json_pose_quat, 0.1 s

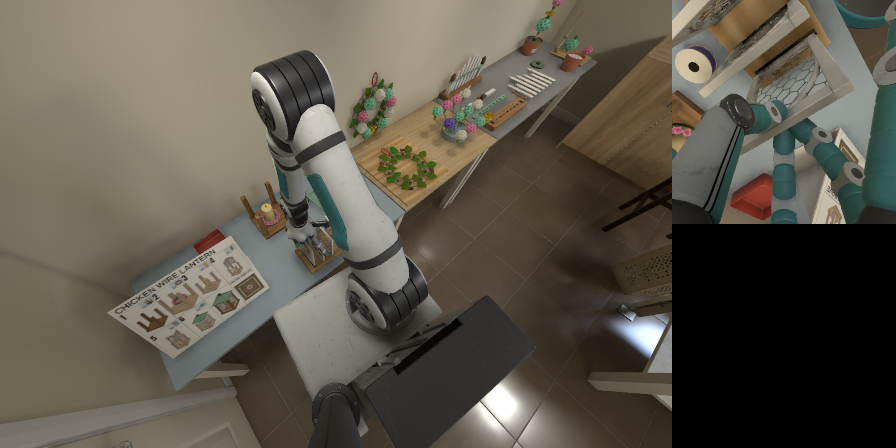R 429 31 200, 0 0 -100, -11 99 0, 4, tips 0 -10 146, 101 -33 139, 6 8 146, -6 9 146, -101 -32 139. Base. Camera -1 152 1067, 43 -27 -86, -53 -85 0
{"arm": {"position": [0.429, 0.031, 0.200], "rotation": [0.002, -0.055, 0.999, 0.000], "gripper": 0.004, "thumb": [0.000, -0.010, 0.146], "index": [0.101, -0.033, 0.139], "middle": [0.006, 0.008, 0.146], "ring": [-0.006, 0.009, 0.146], "little": [-0.101, -0.032, 0.139]}, "base": [0.000, 0.000, 0.000]}

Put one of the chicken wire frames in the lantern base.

{"arm": {"position": [0.430, 0.031, 0.200], "gripper": 0.002, "thumb": [0.000, 0.011, 0.133], "index": [0.100, -0.033, 0.140], "middle": [-0.005, -0.007, 0.134], "ring": [0.004, -0.006, 0.134], "little": [-0.095, -0.031, 0.143]}}
